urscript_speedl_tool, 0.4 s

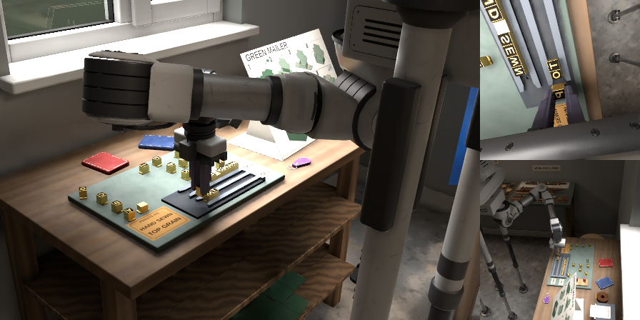R -69 546 992, 0 100 1, 74 0 -67, 17. Base. Camera 618, 1 44 90, 100 -3 0

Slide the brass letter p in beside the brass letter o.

speedl(in_tool([-0.017, 0.000, 0.063, -0.01, 0.01, -0.03]), a=5)
rq_move(255)
set_base([0.000, 0.000, 0.000])
